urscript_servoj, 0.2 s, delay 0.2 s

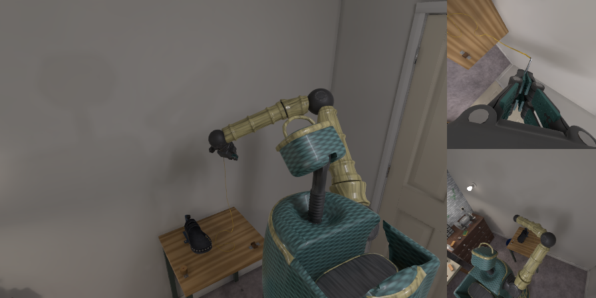R joints 136 16 60 106 -84 -93 35, 716 -37 607, 42 -52 -75, 49 -56 67, 1. Torso joints 790. Camera -470 522 1313, 82 -35 -45, -42 -91 -5
servoj([2.3691, 0.2874, 1.0512, 1.8576, -1.4688, -1.6242, 0.6193])
rq_move(252)
set_torso([0.790])

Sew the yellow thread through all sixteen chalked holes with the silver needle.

servoj([2.2137, 0.2998, 1.0743, 1.7333, -1.1860, -1.6162, 0.7823])
rq_move(255)
set_torso([0.789])
